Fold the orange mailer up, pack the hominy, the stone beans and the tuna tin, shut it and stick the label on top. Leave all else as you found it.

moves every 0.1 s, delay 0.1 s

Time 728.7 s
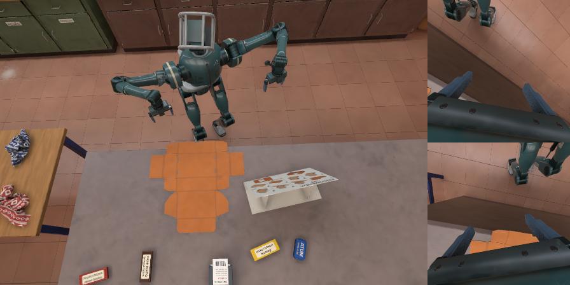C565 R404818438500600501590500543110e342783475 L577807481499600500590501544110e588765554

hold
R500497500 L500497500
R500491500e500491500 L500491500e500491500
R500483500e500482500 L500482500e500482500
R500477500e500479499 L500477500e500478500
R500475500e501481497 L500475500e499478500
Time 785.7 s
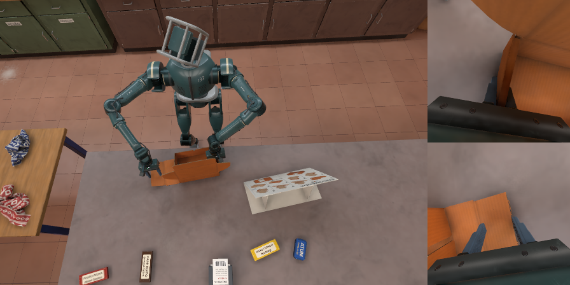C565 R392847352513595470402509484058e346772427 L488854370506596471402500481009e542768420

R527480504501499498476
R523486502
R519491502500500499481
R513502500498500501500
R506513497496500504487
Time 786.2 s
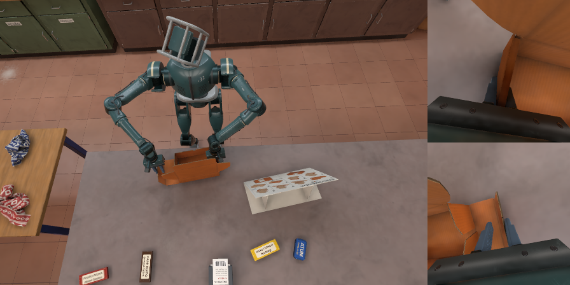C565 R403836354514594470402510484022e349766425 L488854370506596471402500481009e542768420

R502515497495500505500
R502510498495499505500
hold
R501502499499500501500
hold
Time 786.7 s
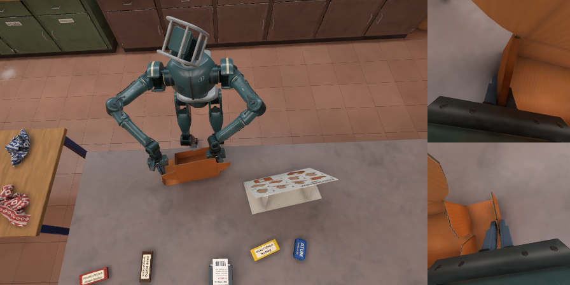C565 R404841354507593463401500483008e351766424 L488854370506596471402500481009e542768420

R501502499500500500492
hold
hold
R502501499
hold
hold
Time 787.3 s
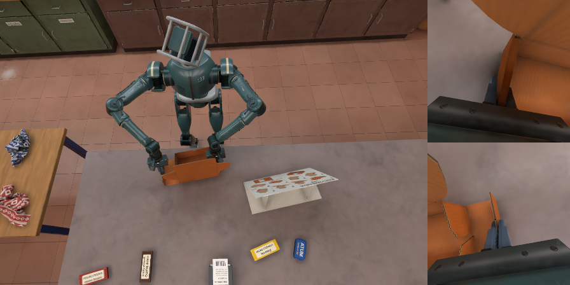C565 R404841354506593463401499483003e351766423 L488854370506596471402500481009e542768420

R504491499
R506480499e502488502
R511473500
R516470501
R522471502
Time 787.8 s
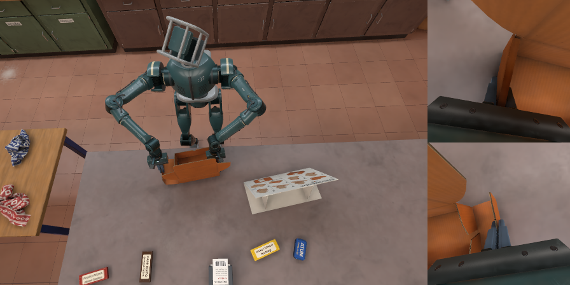C565 R406832354505593463401499483003e352762424 L488854370506596471402500481009e542768420

R527475502
R528482503
R525489502
R516496500
R507500499
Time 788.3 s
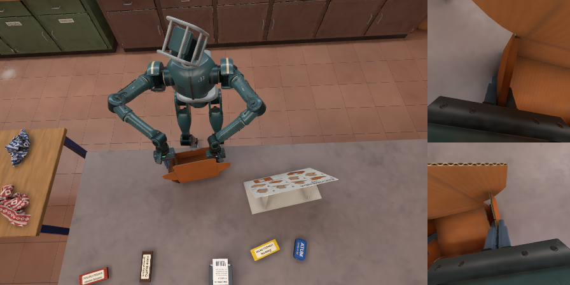C565 R419821356505593463401499483003e359756422 L488854370506596471402500481009e542768420

hold
hold
R501502498500500499512
hold
R501502498
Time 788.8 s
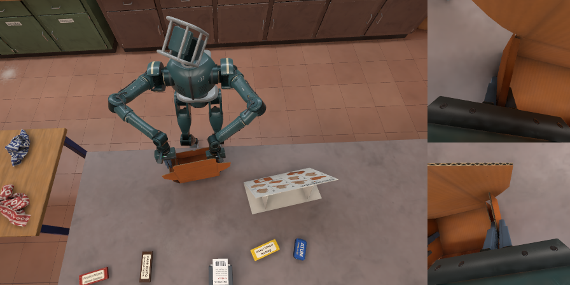C565 R419821357506593463402499483009e359756422 L488854370506596471402500481009e542768420

hold
R494493498502500495500
R483480499506500489500
R468478499510500483492
R453488498512499479500
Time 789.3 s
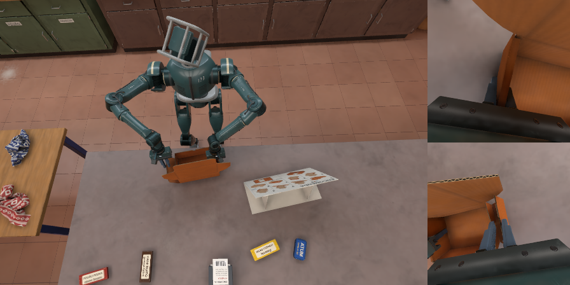C565 R414815357517593469402512483013e355757424 L488854370506595471402500481009e542768420

R445507497512498478492
R445526497511498479500
R454541499511497480500
R468549500509497481500
R490547503508497483500e502531495
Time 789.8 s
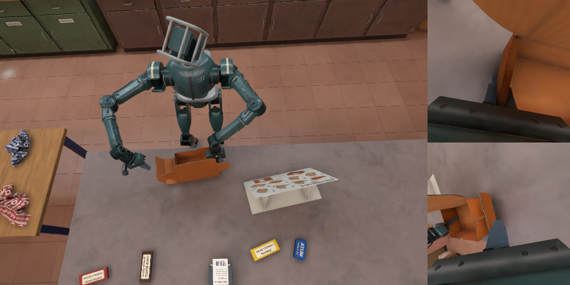C565 R388825356555583490416553486000e338774433 L488854370506595471402500481009e542768420

R514540507508496484500e508526493
R533529509506497485500
R542517509504499487500
R541503507502500489512
R534490504501500492500
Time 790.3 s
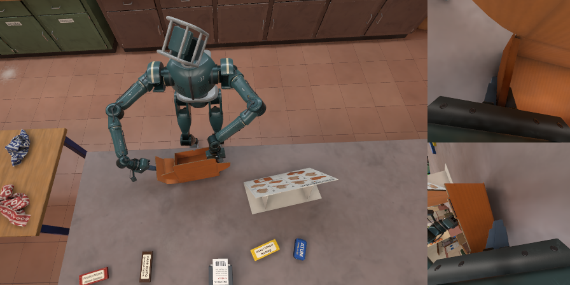C565 R400841360576565501436576489000e341788430 L488854370506595471402500481009e542768420

R529486503501500495526
R531490504
R532496504500500500523
R532501503499500503500
R528503503499500506516e507490493
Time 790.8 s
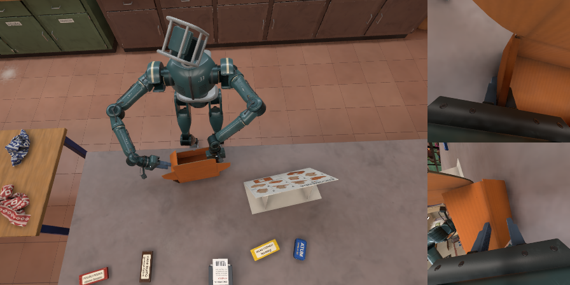C565 R418835363580560501440579490041e343788428 L488854370506595471402500481009e542768420

R523501502499500508500e508485492
R520497502499499509509
R521496503498499511500
R517499500497500513504
R511507497496502515500
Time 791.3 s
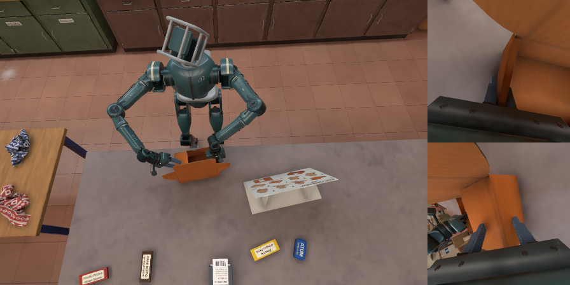C565 R428834365569572499428568487062e347781425 L488854370506595471402500481009e542768420

R506514494493503515500
R503516491491504516500
R503518490490504518493
R503518489489504519500
R502518490488503521490
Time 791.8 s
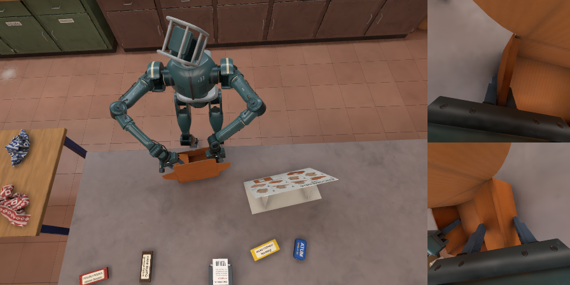C565 R431841361539590480408536484056e358767419 L488854370506595471402500481009e542768420

R502521491489501522500e537481487
R500519493491500523491e535494487
R495514494493500524500e528504489
R494509496496500520490e521506492
R491505496498501512490
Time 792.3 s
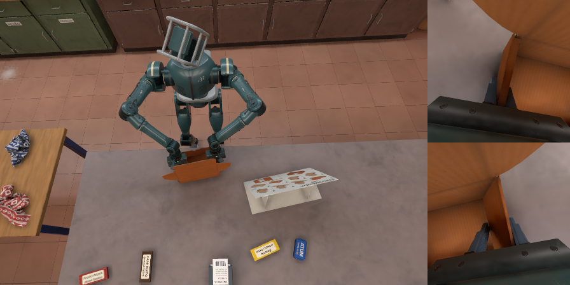C565 R428849358498594465402492483038e375764413 L488854370506595471402500480009e542768420

R493503498499500505490
R494503498500500499490
R496503498501501495490
R495503498502501495490
R496502497501500497490
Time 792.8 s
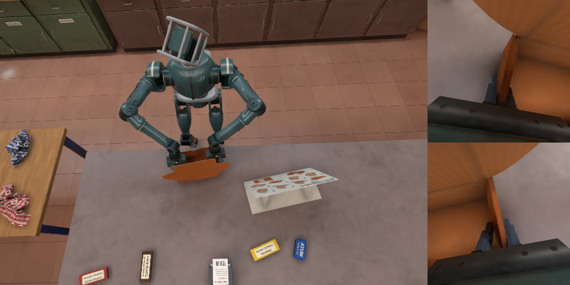C565 R427849358502594465402496483022e371765414 L488854370506595471402500481009e542768420

R496501497500501499490
R496501497500501500491
R497501497500500501492
R497501497500500502493
R498501498500501502493
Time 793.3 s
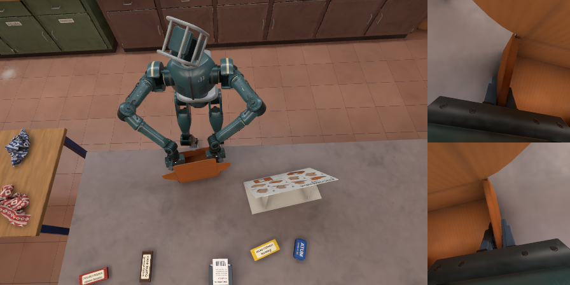C565 R426849358504594466402498483012e370765415 L488854370506595471402500481009e542768420

R498501498500501502494
R499502498500500502495
R500502498500500502495
R500501498500501502495
R500501498
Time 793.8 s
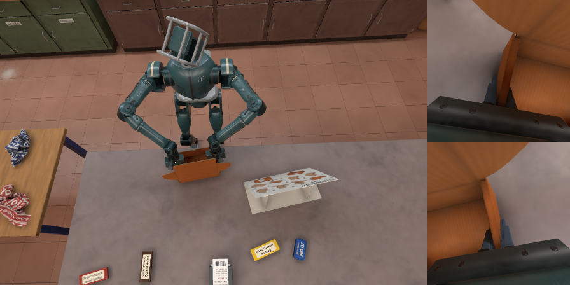C565 R426849358504594466402498483009e369765415 L488854370506595471402500481009e542768420

hold
hold
hold
hold
R500510498500500500508
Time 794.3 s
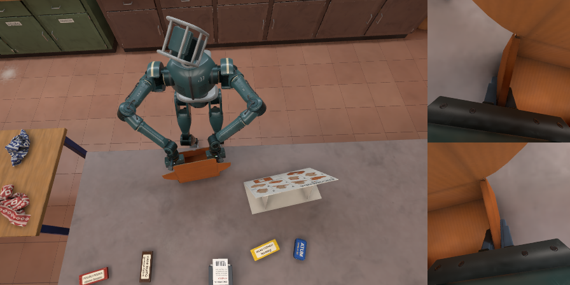C565 R426849358504594466401498483009e370765415 L488854370505595471402500481009e542768420

R500517499500500498500
R500522499
R500526499501500499508
R500525499
R500522498498500499500
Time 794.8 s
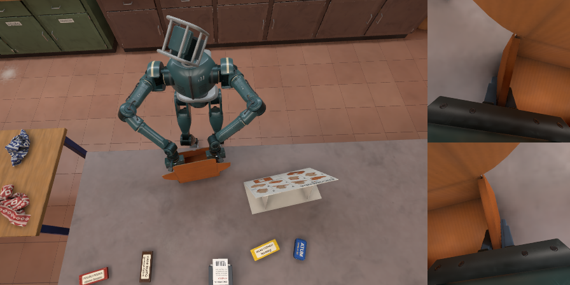C565 R426851358505595469401500483010e370767414 L488854370506595471402500481009e542768420

hold
R500521497497500499510
R500521497496500499505
hold
hold
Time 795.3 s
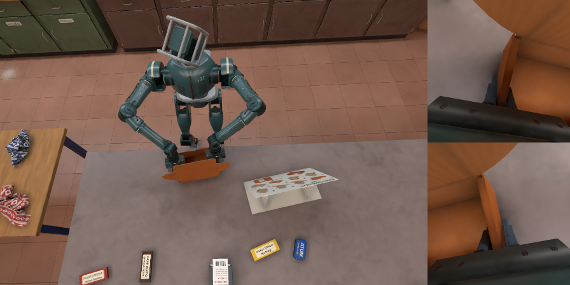C565 R426852358506595470401501483015e370768414 L488854370506595471402500481009e542768420

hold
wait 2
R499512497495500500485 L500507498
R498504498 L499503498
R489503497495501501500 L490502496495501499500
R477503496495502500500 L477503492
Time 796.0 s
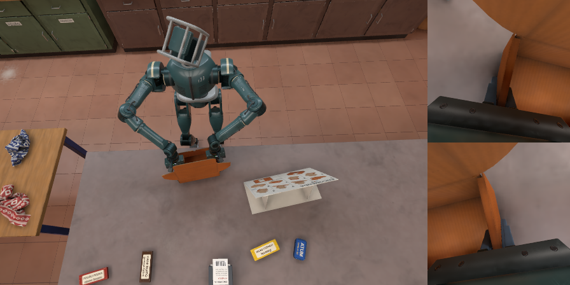C565 R426851358506595470401501483010e369767414 L488854370506595470402500481009e542767420

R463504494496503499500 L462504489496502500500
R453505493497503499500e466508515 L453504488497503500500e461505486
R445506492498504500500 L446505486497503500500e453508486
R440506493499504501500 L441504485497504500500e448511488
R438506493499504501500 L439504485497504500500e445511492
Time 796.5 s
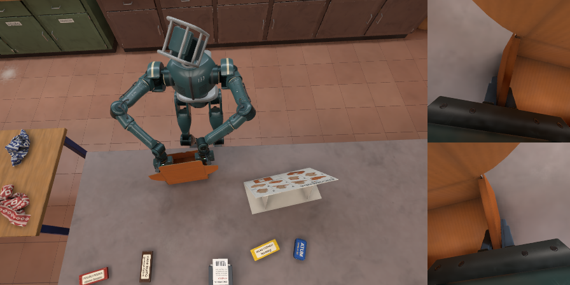C565 R406851356505594467401501488011e355769421 L468854365505595469401501485009e526770414

R439506493499505500500 L440504485496504500500e446515496
R443506493499505500500e473516520 L444503486496504500500e449516501
R448506494499504501500 L449503487496504500500e452516504
R457506495499504501500 L458503489496503500500e460512507
R468506496499503501517 L469503491496503501517
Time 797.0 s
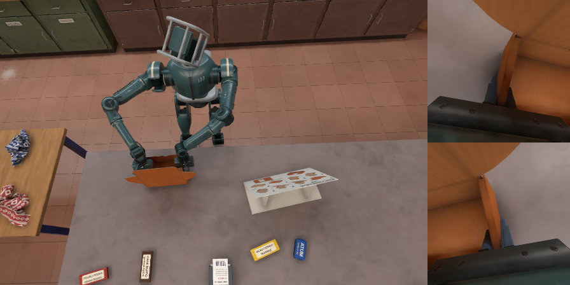C565 R374851352503594467400501494009e339773432 L436854357503595469400501492009e493780413

R481506497499503501500 L482504494
L492504497496501500500
hold
R498502500 L498501499
R497484502 L498483502
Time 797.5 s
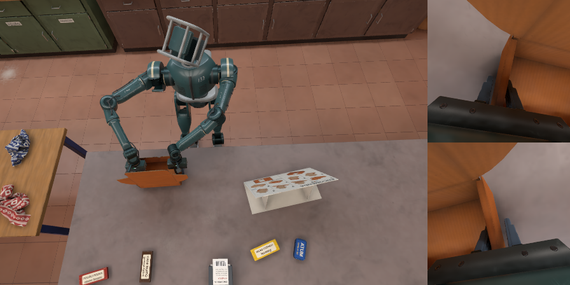C565 R368851352501594467400500497026e338774433 L430853355502595467400500494026e489780414

R497462504 L498462505
R499448505 L499449506
R499448509500501500519 L502450509500500500540
R498451520501504500500 L515455517501500500540
R497455533502507500500 L532460526501501500540
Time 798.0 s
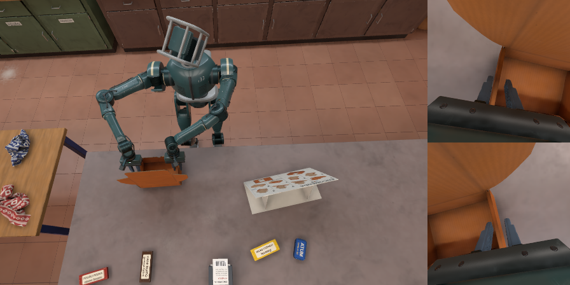C565 R367831355501594466400500497026e334767439 L430834358502594466400500494029e493768414

R498461544503508500500 L546468531501501500540
R498468552504509500500 L553477532502500500538
R497475555503510499500e484500535 L556484531503500500500
R497479557503510499500 L557487531503501500500e561484519
R498482560504509500500 L559488531
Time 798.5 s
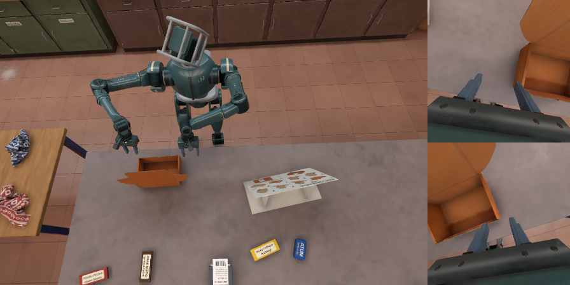C565 R365811379497595470401501513045e325764457 L454818374502595468400500495074e523753418

R499485556504508500500 L560489531503500500500
R499493534502505500500 L560492530
R500499512 L559493529503501500500
R500501501502501500500 L559493529503501499500
L560493529503501499500e551512547
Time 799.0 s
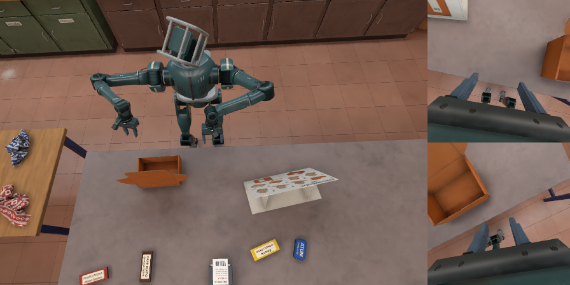C565 R365805401494596474403500523045e320769469 L489811393500596471400499497085e561752440

L560494530e548517553
L556495528502501500500e540523552
L534498517
R500501500 L512500505
hold
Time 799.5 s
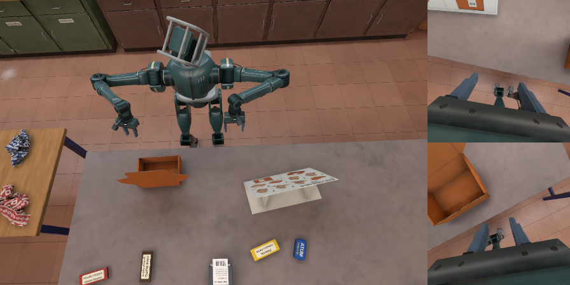C565 R365805401494597475403500524045e320769469 L514808406500596473400499498085e578760460

hold
hold
L500501500
R500499501
R501498502 L500499501
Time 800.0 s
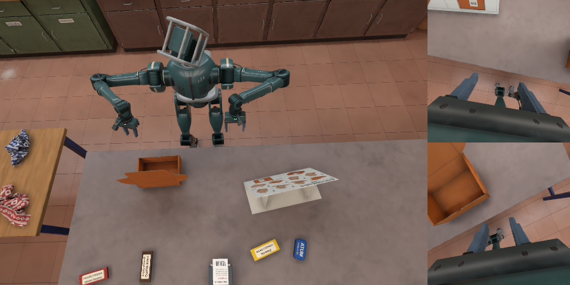C565 R365805401494597475403500524045e320769469 L514808406500596474400500498085e578760460

L500499502
hold
hold
hold
B500501502
B503503508
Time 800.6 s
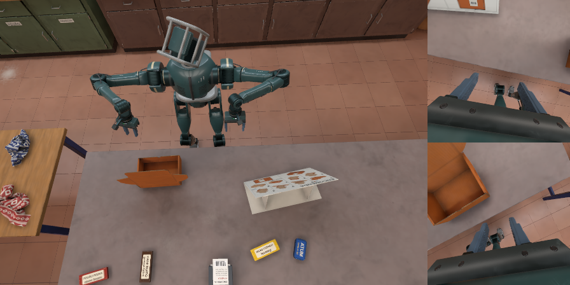C565 R365804402494597475403500524045e320769469 L514807406501596474400500498085e578760460

R500500500 B507507518
B510511528
B513515537
B517519546
B520522554
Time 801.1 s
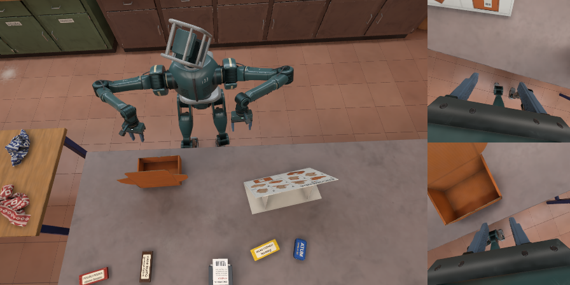C565 R381804389497597475401500514045e331769448 L529807408503596474401500488085e589760470

B522525560
B523528566
B524530571
B526531575
B527532578
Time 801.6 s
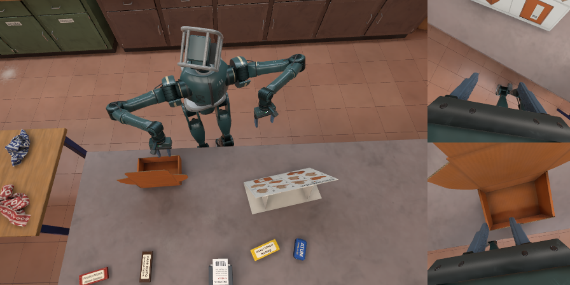C565 R421805366502597475400500492045e357769415 L562807417509596475406500467085e605760489

B527533579
B527533579
B527532577
B526531575
B525530571
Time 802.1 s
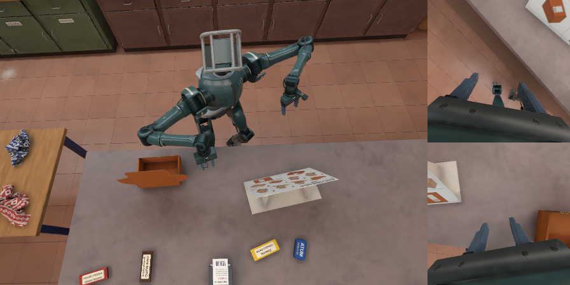C565 R488805349510597477408500460045e417769373 L604808444516596479422500438085e622760529

B523527565
B521524559
B518521552
B516518545
B513515536
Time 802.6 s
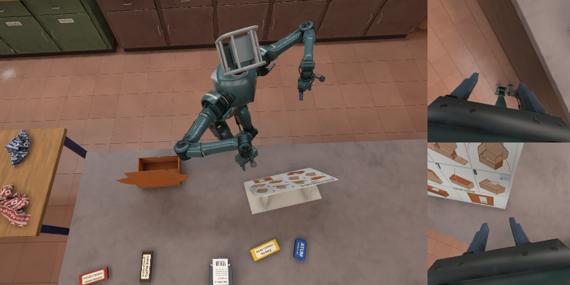C565 R537805351515597480420500440045e459769358 L628808470521596484438500421085e626760555

B510511526
B506506517
B502502507
hold
hold
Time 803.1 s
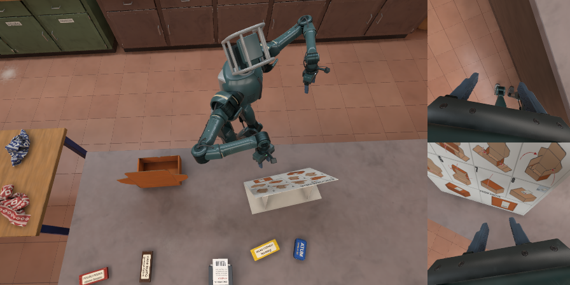C565 R551805354517597481425500434045e470769356 L634808479522596485444500417085e626760562

hold
hold
R477505489497501498495
R454511477494502496500
R446514471493502495500
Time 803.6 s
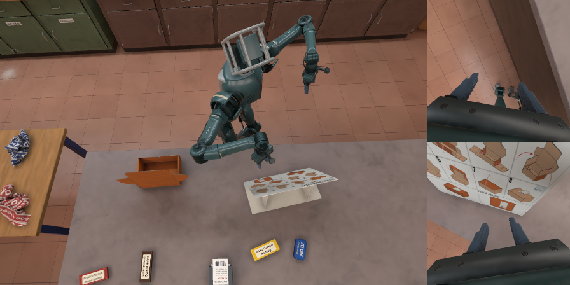C565 R545806351519596478424500435040e460779360 L634808479522597485444500417085e626760562

R448515467492501496500
R453516462492502496500e467550535
R457517457492502496500e477542533
R462518451492502496500e483529528
R469519446492502495500e490519520
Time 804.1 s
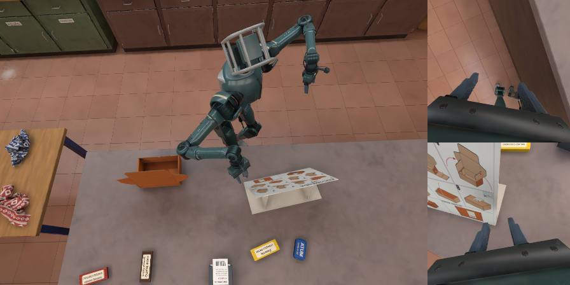C565 R522814333527590466422499437040e445801374 L634807479522596485444500417085e626760562

R479519443492501495500e497511509
R488518441492501495500e502503499
R498517441492501495500e507495490
R505515445492501496500e510491485
R505509466
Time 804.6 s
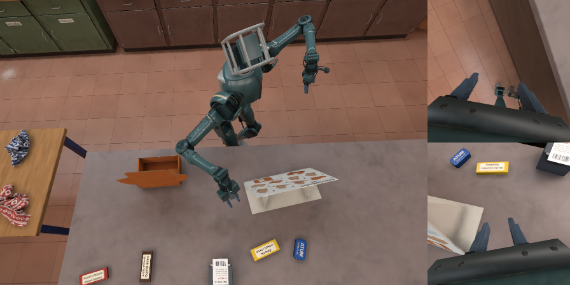C565 R513825302535582454421500439040e444805378 L634807479522596485444500417085e626760562

R502502488498501499500
hold
hold
hold
hold
hold
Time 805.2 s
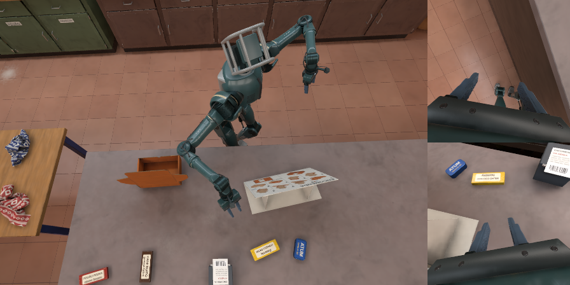C565 R514827293536579450420499440040e446803375 L634808479522596485444500417085e626760562

R500500499
hold
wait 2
R509502476497500498500
R520505451495500496500e517461472
R529507443494500495500e527447465
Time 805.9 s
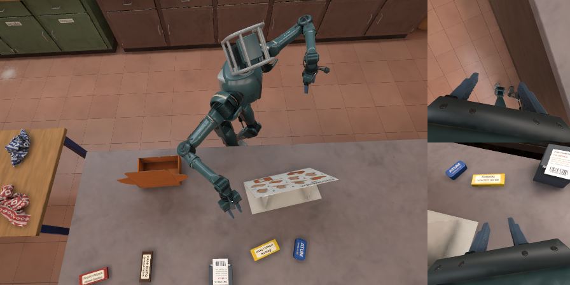C565 R516827289537577448420499441040e447801372 L634807479522596485444500417085e626760562

R535510447494500495500
R539512452494500495500e550463467
R542516458494501495500e557482471 Le501502500
R543523466494501495500
R544531470495501495500
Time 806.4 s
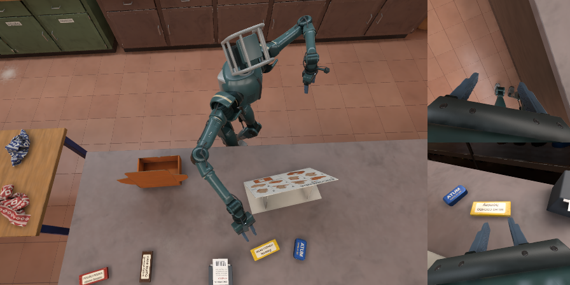C565 R533832262542568440419499442040e470779355 L634808479522596485444500417085e626761562

R535533478496501497500
R523531486
R511527493
R503520498
R500510500
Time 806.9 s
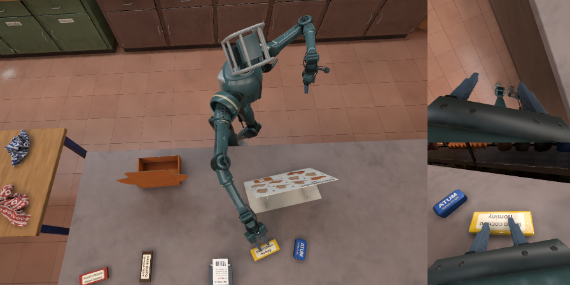C565 R549847251545562436418500443040e494789350 L634808479522596485444500417085e626761562

hold
hold
R482507505506501503500
R465507511510503505500
R457506515512505506500
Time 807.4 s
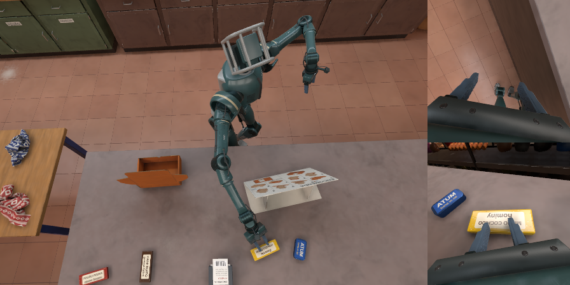C565 R544848252543565437417501445040e489787350 L634808479522596485444500417085e626761562

R458504517512505506500
R459499519512505506500
R460499523512505506500
R462500525511506506500
R465500527510506506500
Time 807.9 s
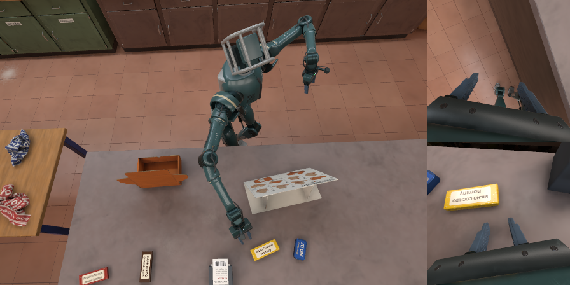C565 R522850263530581450412503453040e472782354 L634808479522596485444500417085e626761562

R468500529510506505500
R471500531510506505500
R475500532510505505500
R479500532509505505500
R483501530508505505500
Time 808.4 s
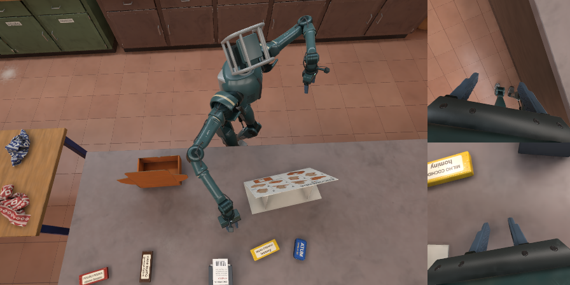C565 R506850279517592464407502463040e457784362 L634807479522596485444500417085e626761562

R487499527507504505500
R493489517505503503500
R498478506502498502540
R501478501503482507540
R501484500506467512540
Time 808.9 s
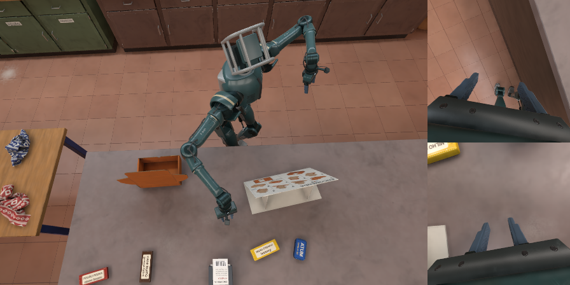C565 R502846289510595471406499466040e453785365 L634808479522596485444500417085e626761562

R502487500507459513540
R502487500508457512540
R501486500508457511540
R501486500509457509500
R501487501509457507500
